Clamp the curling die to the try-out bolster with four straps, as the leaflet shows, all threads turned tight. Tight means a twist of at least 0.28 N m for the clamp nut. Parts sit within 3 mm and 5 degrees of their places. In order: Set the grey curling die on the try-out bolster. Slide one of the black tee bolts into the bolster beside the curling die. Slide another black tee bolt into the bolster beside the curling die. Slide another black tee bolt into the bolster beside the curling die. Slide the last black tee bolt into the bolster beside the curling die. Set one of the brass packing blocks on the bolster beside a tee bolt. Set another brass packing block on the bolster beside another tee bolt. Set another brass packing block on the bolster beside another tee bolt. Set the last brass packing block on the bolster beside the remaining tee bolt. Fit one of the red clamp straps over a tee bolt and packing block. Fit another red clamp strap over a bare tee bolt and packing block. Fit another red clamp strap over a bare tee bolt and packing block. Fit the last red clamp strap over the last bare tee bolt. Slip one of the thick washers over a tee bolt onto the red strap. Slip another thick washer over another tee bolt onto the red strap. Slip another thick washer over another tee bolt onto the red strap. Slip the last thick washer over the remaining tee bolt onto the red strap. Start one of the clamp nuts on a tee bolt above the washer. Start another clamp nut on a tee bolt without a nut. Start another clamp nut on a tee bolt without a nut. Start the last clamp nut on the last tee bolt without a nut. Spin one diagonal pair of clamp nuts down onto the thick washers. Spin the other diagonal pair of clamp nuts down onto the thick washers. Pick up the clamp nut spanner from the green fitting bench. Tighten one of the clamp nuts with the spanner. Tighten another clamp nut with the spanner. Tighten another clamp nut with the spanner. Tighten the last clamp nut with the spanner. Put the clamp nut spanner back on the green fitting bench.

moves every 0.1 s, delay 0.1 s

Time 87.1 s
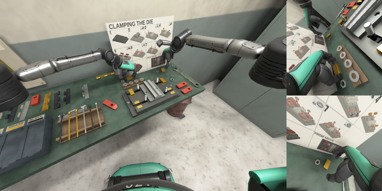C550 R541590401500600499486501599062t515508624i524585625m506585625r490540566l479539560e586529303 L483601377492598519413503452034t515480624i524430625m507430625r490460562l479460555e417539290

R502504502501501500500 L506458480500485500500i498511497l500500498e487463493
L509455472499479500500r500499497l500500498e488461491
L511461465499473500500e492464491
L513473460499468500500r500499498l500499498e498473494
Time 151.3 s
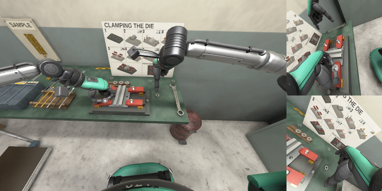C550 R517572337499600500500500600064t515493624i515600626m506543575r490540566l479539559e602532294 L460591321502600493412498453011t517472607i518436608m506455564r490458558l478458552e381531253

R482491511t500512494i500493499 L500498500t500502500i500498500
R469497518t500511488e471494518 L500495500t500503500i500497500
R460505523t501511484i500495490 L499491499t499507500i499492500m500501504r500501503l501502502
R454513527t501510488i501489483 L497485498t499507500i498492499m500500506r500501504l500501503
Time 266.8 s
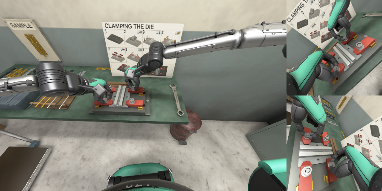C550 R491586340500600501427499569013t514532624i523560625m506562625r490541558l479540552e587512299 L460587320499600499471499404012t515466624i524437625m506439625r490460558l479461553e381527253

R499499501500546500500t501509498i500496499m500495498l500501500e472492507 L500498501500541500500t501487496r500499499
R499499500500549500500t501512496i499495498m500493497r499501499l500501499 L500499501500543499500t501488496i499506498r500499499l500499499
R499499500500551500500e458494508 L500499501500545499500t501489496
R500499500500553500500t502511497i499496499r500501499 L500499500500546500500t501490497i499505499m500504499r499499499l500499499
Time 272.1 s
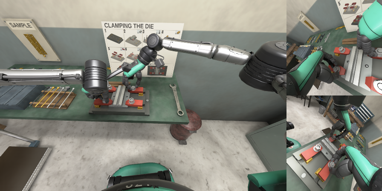C550 R490585341499600501407500464015t515532624i524562625m506562625r490540566l479539559e580533305 L461586320501600500576499435017t515470624i524437625m506437625r490460566l478461559e399527277

R501499498500542499500t501513496i499490497m500495498r500500497l500500498e530482489 L499499498500543500500t501490497i499504498m500504498r500500499l501500499e471496469
R500498497501547500500t502519493i498488496m499492496l500500497e526468488 L500498497500549500500t502478492i499509496m500510495r500500497l501500497
R500498499501545500500t503514495i499491497m500495498r500500497e514456489 L500499499501547500500t503470487i498514495m499514493
R499498500500541501500t504511497i498492498m500496499r500500497l501501498 L499499500501543500500t502472487i498515495m499516492r500500497
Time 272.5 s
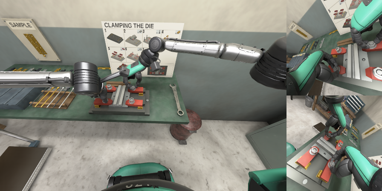C550 R490586341500600501400500503011t513534624i524561625m506559624r490540563l479539557e588527302 L460586320499600499544500410012t517466623i523439624m506438625r490460565l479461558e391525269

R499498499500538501500t505508498i499494498m500498500l501501498 L499498500501539499500t502472487i497515495m499517492r500500497l500500498
R499499498500536500500t504506499i499495499m500499500r500500497l501501498e493474496 L499498500500537499500t501474489i498514495m500516493l501499498
R500499498500539499500t504505499i499496499m499500500r500500497l500500498e489485500 L499499500500539500500t500477491i498512496m500514494r500500497l501499498e487503472
R499499499500543499500t504503499m500501500r500501498 L499499500500541500500t499481493i499509497m500510496r500499497l500499498
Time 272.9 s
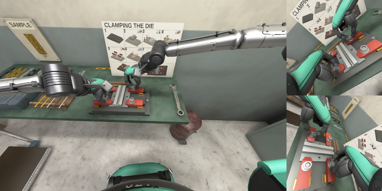C550 R491585340500600500417499556011t513533624i524561626m506559624r490540560l479540555e587512299 L460586320499600499488499401009t517465623i523441624m506439625r490460561l479460555e382527254

R499498500501546500500i499497499 L499498500500542499500t499486495i498505498m499508497l500500498
R498499500501548500500t503502500r500501501l500500501e469492508 L499499500500543499500t498491497i499503499m499505498r500499497l500500498
R498499500501550499500t502502500r500500503l500500502 L499499501501544499500t498496499i499501500m499503499l500499498
R498499500500552499500t502503500e453496509 L500499502501545499500t498497499r500499498
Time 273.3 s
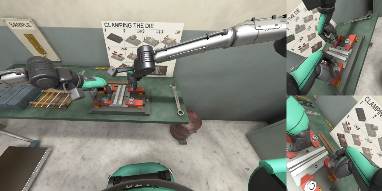C550 R491586340499600500468500595013t514532624i524561626m506560625r490541559l479540554e579509301 L460587320498600499433498425011t516466623i524441625m506439625r490459558l479460552e379528248

R499499500500554499500 L500499501500547499500t498496499m500504498
R499499500500555499500t502503499i500498499l500500501e452506506 L500499501500550499500t498493498i500504499m500506498r499498499
R499500500500555499500m500501500r500500501 L500500501500552499500t499491498
R499500500500555499500t502503499i500499500l501500501e454514502 L500500501500554500500m500506498e523503540
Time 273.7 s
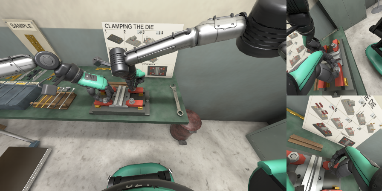C550 R490586341499600501542500591014t514531625i524560625m506560625r490541562l478540556e560510305 L460587320499600500401499484012t516468624i523441625m506439625r490458556l478458551e382529256

R499499500500549499500t503505499m500499500r500500501 L501499501500549500500m500505498
R500499499499529499500t503509498i499497499m500496499 L501499501499530500500t498493498i499502499m500504498
R500500498499510499500t501510497i499495498m500494498r499501498l500500498 Lt497495499i499501500m500503499
Rt500508498 Lt496497499i499500500m500502499r500500501l500501501
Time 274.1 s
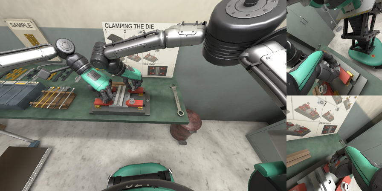C550 R490586341500600501588500547013t516533624i524559625m506562625r490541563l479540556e547515305 L460587320501600499411501546012t517468624i524441625m506440625r490457556l478458551e391531268

R500500499500500500500t500504499i500498499m500495498r500500497l500500498 Lt497498499r500501503l501501502
Ri500498500r500501497l500501498 Lm500501500r500501504l501501503
Lt498498499r500501504l501501503
Rt499503499r500501499 Lt497496499i500501500l500501503
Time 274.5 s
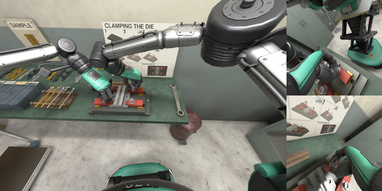C550 R490586341500600501589500546012t516533624i524559625m506562625r490541559l479540554e546516305 L460587320501600499412501547014t516469624i523441625m506440625r490458559l479459553e391531269

Ri499499500m500497499r500500501l500500501 Lt497493499m500502499l500500501
R500500500500494500500t500502500i500499500m500498500l500500501 L500500500501493501500t498496499r500500499
R500500500500474500500t500501500i500499500m500499500r500500499l501500500 L500500500501473501500t500499500i500500499m500501500r500500499
R501500500500455500500t500499500i500501500m500501500r500500499l500500499e532483499 L500500500500455501500t500501500i500499500m500499500l500500499e478496467
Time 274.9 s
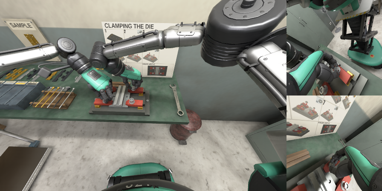C550 R490586341500600501587500549013t516532624i524559626m507562625r490542559l478541554e546515305 L460586320500600499410501544013t516469625i523440625m506439625r490459561l478460555e390531268

R501499499500446500500t500499500i500502500m500501500 L500500499500447500500t501502500i500498500m500498500
R501499499500445500500t500498500i500503500m500502500e545487496 L500500499500447500500t501503500i500498500m500498500
R501499500500446501500t499498500i500503500m500503500 L500500500501450500500t500504500i500497500m500498500
R501499500500447501500t499495499i500506499m500505499r500500502l500500502e548496492 L500499499501453500500t500504500i500496500m500496500
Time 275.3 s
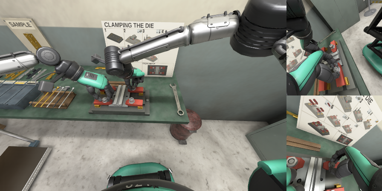C550 R490586341500600500534500594017t516530625i524562626m507563626r490542558l478541553e562509304 L460587320499600499403499476018t516471625i524438625m506437626r490459560l478460554e382529254

R501500500500448500500t499497500r500500503 L500500498500455499500t499502500i500496500m500496500r500500502l501500502e496498487
R501499500500449500500i500504500m500502500r500500504l501498503 L500500500500456499500i500497500l501501503
R501498501501453501500l501499504 L501498501501458500500i500498500r500500503l501501504e502501504
R501500501500457501500l501499503e522503493 L501500500500459500500
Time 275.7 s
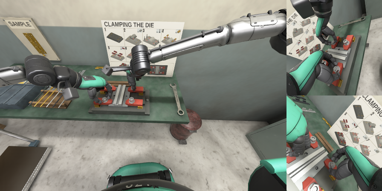C550 R490585340501600500460500592026t516526624i524567625m507568625r490542561l478540555e580509301 L460586320500600500438499421025t516474625i524434625m506433626r490459562l478460556e379527247

R501500501500460501500r500500502l500499502 L500499500500460500500m500500499r500500502
R500500502500462501500l500500502 L500501500500462500500r500500502l500500501
R500499503500464501500e512530503 L500500501500464501500l500500501
R501500502500468501500r500499501e509538505 L500500500500467501500r500501501
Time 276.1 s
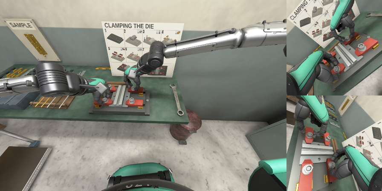C550 R490586340500600501415500553026t515527625i524568625m507568625r490542564l478539559e587513299 L460586320500600500491500400026t516474625i524433625m506433625r490459564l479461559e382528255

R502501501500480501500 L500500500500479501500r500501501
R501500500r500499501
R499498499500498500500r500499501 L500499500
hold
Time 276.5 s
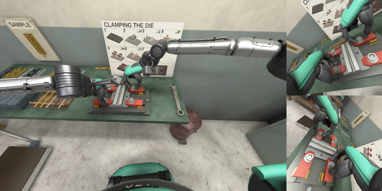C550 R490585340499600501403499526026t515527625i524568625m507568626r490541565l478540560e590522300 L460586320499600501522501402026t516474625i524433625m506433625r490460566l478461559e386527262

hold
R500500501500482500500t500504500i500496500m500496500e497526504 L500500500499481500500t499496499i500503500m500503500
R500500501500463499500t500505500i500495500m500494500e488542508 L500500500499461500500t499494499i500504500m500504500
R502502501500452500500t500505500i500494500 L501501501500450500500t500495500i500504500m500504500
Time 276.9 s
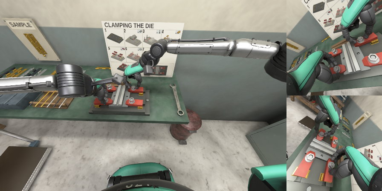C550 R490585341499600501401499516024t515527625i524567626m507567626r490540566l478540560e590526301 L460586320499600500531500405025t515474625i524433625m506433625r490460566l478461559e388527266

R501501501500448500500t500506499i499497499m500497499 L501501501500446500500t500496500i500504500m500504500e540497540
R499500500500473501500t501518494i498491497m499492496r500500498l501500498 L501500499500472500500t500501500i500501500m500501500
R499499499500515500500t501521492i498489496m499491495r500500497 L500498499500515501500t502484495i499508498m500507497r500500499l500500499
R500498499500543499500t501519493m499491497l501500497e531485489 L499499498500544500500t504470487i498514494m499513493r500500497l501500497e470496469
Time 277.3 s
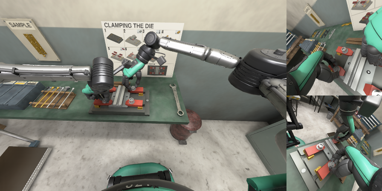C550 R490586340499600501409499458014t516533624i523563625m506561625r490540565l479540559e579537304 L461586320500600500580500440016t515469624i524438625m506437625r490460566l478461559e400526278

R500498498500549500500t502519493i498488496m500494498r500500497 L499499498500551500500i498514495m499513494
R500498499501546501500i498488496r500500497l500500498 L500498499501549500500t503472488i497517494m499513495r500500497l501499497
R499498499501543500500t504517494m500495498r500500497l500500498 L500499500501545500500t502476490i497517494m500512495r500500497l501499497
R499498499500541500500t504515495i499490497m500496499r500500497l500500498e500470497 L500499500500541499500t502478491i497516494m500510496
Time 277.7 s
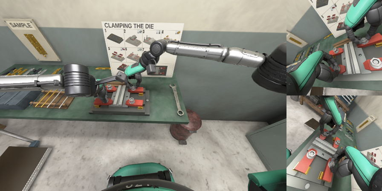C550 R491586341500600501402500521010t513535623i524562625m506559624r490540562l479540556e590530301 L460587320499600500527500404010t516465623i524438625m505440624r490460563l479461556e388526265

R500499499500541500500t504513496i499493498m500497499l500501498 L500499500500540499500t501482493i498511496m501507497r500500497l500500498
R500499499500542500500t505511497i499494499m500498500r500501497l500501498 L500499500500541499500t501487495i499509497m501504498r500499497l500500498e487502472
R499499500501544500500t505508498i498495499m500499500l500501498 L500499500500542500500t500490497i499507498m501503499l500500498
R499499500501547500500t505506499i499496499m500499500l500501498e473489509 L501499500500543500500t500492498i499506498m500502499r500499498l500499498
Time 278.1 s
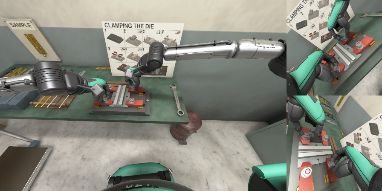C550 R491586340500600500430500572011t513534624i524561625m506559624r491540559l479540553e589521300 L460586320499600499468499405011t515466623i523438625m506440624r490460559l479460553e381528251

R499498500500550499500t505504499i499497499m500501500r499501499 L501499500501544499500t500493498i499507498r500499498
R499499500500551499500t504503499i499498499m500502500r499502500 L500499500501545499500i499506498
R498499500500552499500t504502499r499501502l500499502e453500511 L500499500500546500500t500490497r500499499l500499499
R499499501500554499500i500499499r500500503l501499503 L501500500500548500500t500489497i499507498r499499499
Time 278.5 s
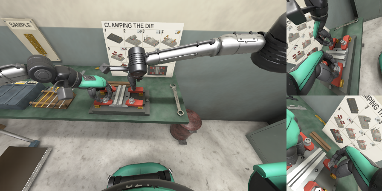C550 R491586340499600500493500600013t513532624i524561625m506560625r490541557l478541552e577518304 L460586320499600500418499442012t515467624i524439625m506440624r490458557l478459551e380528249

R499499501500556499500t505508498i500497499m500498499e449505506 L501500500500551499500t500487496i499509497m500503499
R500500500500556498500t503513497i500496499m500495499l501500501 L501500499500553499500t500486496m500504499
R500500499500556498500t502519494i499493498m500491496r500500499l500500499e453509500 L501500499500555500500i498510497r500499500e524502539
R500500499500542499500t501522492i498492497m500488495r500501498l500501498e466501497 L501500499500542500500
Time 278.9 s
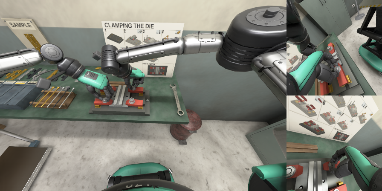C550 R490585341499600501566500576012t517533624i524560625m506562625r490542560l479540554e557521307 L460586320500600500401500510011t516466624i524439625m506441624r490458556l478458551e385530261

R500500499500520499500t501519493m499489495r500501497 L501501499499521500500t497489496i498509497
Rt500516494i499495498m499491496l500501498 L501501498t495494498i499505498m501500500
R501500499t500513496i500496499m499492497r500501498 L500501498500501501500t494496499i499504499m501498501r500500501l501500501
Rt500511497i500496499 L500501498r500501501
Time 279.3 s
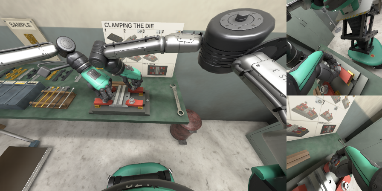C550 R490585341500600501589500546010t517535624i523559624m506562625r490542557l478541552e548521306 L460586321501600500411501546010t519466624i524439625m505442624r490457556l478458551e391530269

Rt500505499i499498500m500496499 Lt497498499i500502499m500499500l500500501
R501499499t500501500i499500500m501500500r500499501l500500501 Lt502499500i501500500m500501500r500500499l500500499
Rt500499500i499501500m500501500 Lt503500499i500498500m499501499
Rt500499499i500502499m500502499 Lt502501499i500497500m500500499l500500499
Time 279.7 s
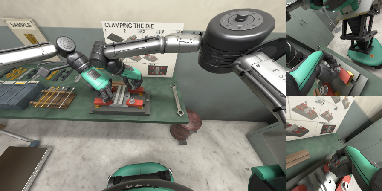C550 R490585341500600501589499546012t517534624i523560625m506562625r490543556l478542551e548521306 L460586320501600500412501547013t517468624i524440625m506440625r490458557l478458552e391530269

Rt499498499m499502499 Lt501501499i500497500m500498499
Rt499497500i500503500m500503500 Lt500503500i500496500m500497500
Rt499497500i500504500 Lt500503500m500496500
Rt500498500i500503500
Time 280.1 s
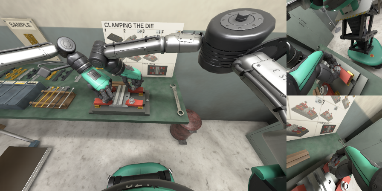C550 R490585341500600501589499546017t517531624i523562624m505565625r490542557l478542552e548521306 L460586320500600500412500547017t519470623i524436625m506438624r490457556l478458551e391530269

Rt499498500m500501500r500500502l501499502 Lt499502501i500498501m500497501r500501504l501502502
Rt499498500i500501501m500501500r500499504l501498503 Lt498501501m500497501l501502505
Rt499498500i500502501l500499502 L500497500t497501501i500499500m501498501r500502507
Rt499498501l501498503 L499494499m501498500
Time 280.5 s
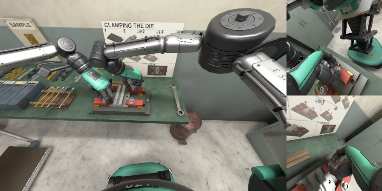C550 R490585341500600501589499546022t516529624i523565624m506566625r490542559l478541554e548521306 L460586320500600500411500547024t518473624i524433626m505434625r490458559l478460553e391530269

R500499500500492500500m501501500r500500502l501498503 L494490497r500501505l500499503
R500500500500479500500r500500502 L486486494r500500502l500500503
R500500499500466500500r500500502l500500502 L473483488r500500502
R500500499500455500500r500500502e535487499 L461482483
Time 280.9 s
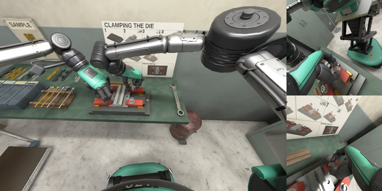C550 R490585341500600501582499558025t515527625i523567625m506567625r490541563l479538557e550520306 L458582319500600500411500546025t515473625i524433625m506433625r490460565l478460557e389529266

R500500499500450500500r500500502 L455484481l501500501
R500500499500448500500l500501501e545490495 L456486482
R501500499500448501500r500500502 L465491485
R501499500500448501500r500499501e546500491 L477494490
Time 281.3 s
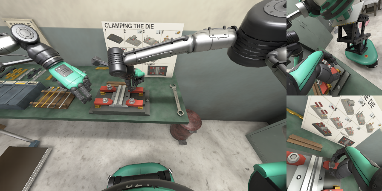C550 R490586341500600501526499597025t515527625i523567625m507568625r490541565l479539559e566516306 L440576312500600500411500546025t515474625i524433625m506432625r490460566l479460559e382529253

R501499501500448500500 L488496495e497497492
R501500501500448500500
R501500500499451501500e530506490 L499499500
R501500500499456501500e520501492
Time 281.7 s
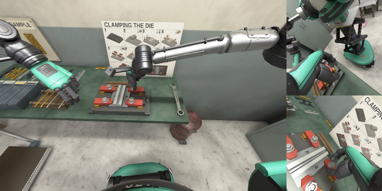C550 R490585340501600501452499588025t515527625i523567625m507568625r490540566l479539559e584516302 L434574309500600500411500546025t515474625i524433625m506432625r490460566l479460559e380528248

R500499502500460501500
R500499502500461501500
R500500501500464501500
R500500501500476501500
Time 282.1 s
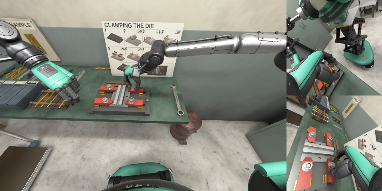C550 R490585340500600501411500545025t515527625i523567625m507568625r490540566l479539559e590519300 L434574309500600500411500546025t515474625i524433625m506432625r490460566l479460559e380528249

hold
R500499500
hold
hold
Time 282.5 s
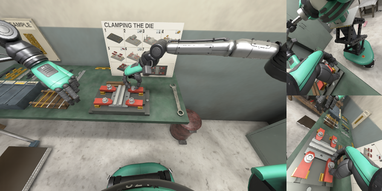C550 R490585341499600501403499525025t515527625i523567625m507568625r490540566l479539559e590524300 L434574309500600500411500547025t515474625i524433625m506432625r490460566l479460559e380528248

hold
R500500500500482500500t500506499i501496500m500495500e496523504
R500500499500463500500e488539508
R500501499499452500500t500505500i500496500m500495500
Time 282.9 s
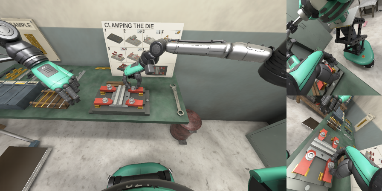C550 R490585341500600501400499509021t515529624i524565625m507565625r490540566l479539559e589527301 L434574309500600500411500546025t515474625i524433625m506432625r490460566l479460559e380528249

R499500500500448500500t500503499i499499500m500499499
R498499500500473501500t501516495i499493498m499494497r500501498l500500499
R499500500500515500500t503529487i498487495m499488494r500500497l501500497e510495497
R501499499500543499500t503533485i498486494m499487494
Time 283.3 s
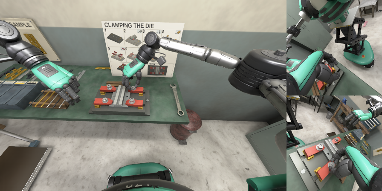C550 R490585340499600500407499462013t516532624i524561625m506560624r490540565l479539559e580537305 L434574309500600500411500547025t515474625i524433625m506432625r490460566l479460559e380528248

R500498499501549500500i497484494m500488495r500500497
R499499499500547501500t505528487r500500497l500500498e519474491
R498499499500544500500t507525489i497485494m499489495l500500498
R499502498500542500500t506519492i499491497m499492496r500500497l500500498
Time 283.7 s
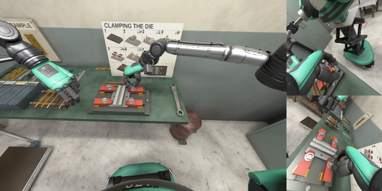C550 R490585341499600501404499528001t512540621i523557623m507557623r491540561l479539555e590530301 L434574309500600500411500546025t515473625i524433625m506432625r490460566l479460559e379528249

R499503498500542500500t505511496i500496499m499496498l500501498e494478500
R500503498500543500500t505503500i500500501m500501501r500501497l500501498
R499503498500545500500t505495502i500505502m500504502l500501498
R499503499500550499500t506494503r499501499e472492510
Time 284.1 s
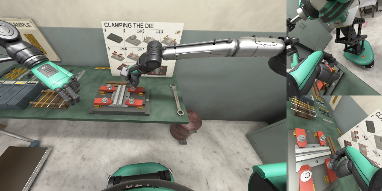C550 R490585341499600501437499578001t510541621i523556624m506557623r491541558l479540553e589520301 L434574309500600500411500547025t515473625i524433625m506432625r490460566l479460559e379528249

R499503500500554499500t506494502r499501501l500500501
R499504500500556499500t506494503i501503501m501502501r500500504l500499503e452498513
R499504499500556499500t504494502r500500505l501499504e449501511
R499504499500556499500t505494502i501500500r500499507l500499506e448504508
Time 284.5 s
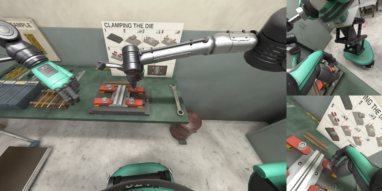C550 R490584341499600500509500600008t511538623i523561625m506561625r490541560l478540554e575518305 L434574309500600500411500546025t515473625i524433625m506432625r490460566l479460559e379528249

R498504499500556499500t506493502i500499500e450509505
R499503500501556499500t505495502r500500502l500499502e453512502
R499503500500552499500t504498501m500499500r500500501l501500501e456507499
R499500500500534499500
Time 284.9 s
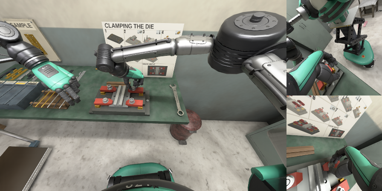C550 R490586341499600500578500563017t516530625i524562626m507563626r490540565l478539559e555521307 L434574309500600500411500546025t515473625i524433625m506432625r490460566l479460559e380528249

Rt499502500
Rt498503499m499497499
hold
R500500499500496500500t498500499i500502500m499499499
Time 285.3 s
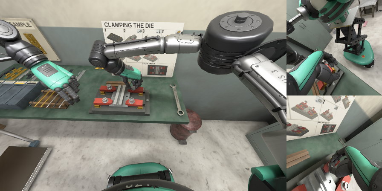C550 R490585341500600501589500546016t516531625i524561626m506562626r490540566l479539560e548522306 L434574309500600500411500547025t515473625i524433625m506432625r490460566l479460559e380528248

R500500500500478500500t498495499i500507499m500505499e514490500
R500499500500458500500t498494499i500507499m500506499
R501498500501447500500t500496500i500505500m500506499e542483498
R502499499500445500500i500501500m500502500
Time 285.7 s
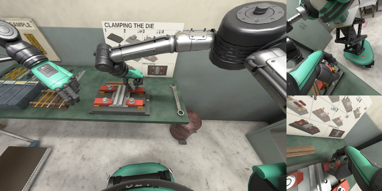C550 R490586341500600500564500577026t514526624i524568625m506567625r490540566l479539560e554519306 L434574309500600500411500546025t515473625i524433625m506432625r490460566l479460559e380528248

R501500499500444500500e550492494
R500501500500444501500i500499500
R500500500500445501500e550500489
R501498500500446501500
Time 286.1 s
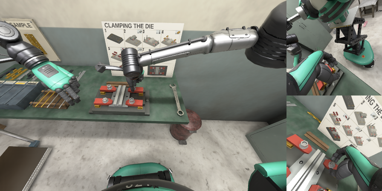C550 R490586340500600500488500599027t515526624i524568625m506568625r490540566l479539560e573516305 L434574309500600500411500546025t515473625i524433625m506432625r490460566l479460559e380528249

R501499500500450501500
R501499501500454501500e523501491
R501500501500458501500
R500498502500461501500
